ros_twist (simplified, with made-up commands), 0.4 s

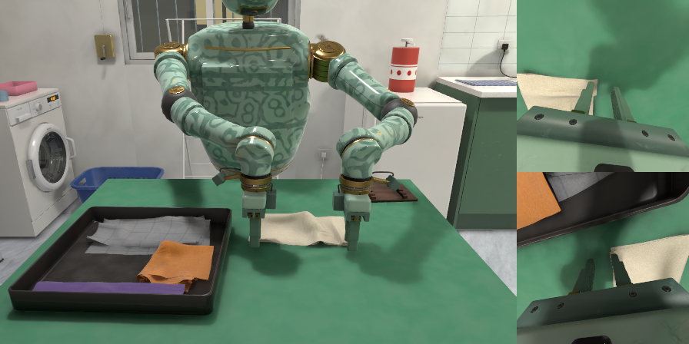R 575 54 22, 5 -1 -100, -100 1 -5, 31. L 578 266 22, 5 -1 -100, 100 -1 5, 32. Base. Camera 1360 115 479, -93 -6 -36, -7 100 -1

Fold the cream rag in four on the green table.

right_twist: {linear: {x: -0.002, y: 0.000, z: 0.087}, angular: {x: 0.00, y: 0.00, z: -0.23}}
right_gripper: {position: 0.034}
left_twist: {linear: {x: -0.001, y: 0.001, z: 0.069}, angular: {x: 0.00, y: 0.04, z: 0.23}}
left_gripper: {position: 0.035}
cmd_vel: {linear: {x: 0.000, y: 0.000}, angular: {z: 0.000}}
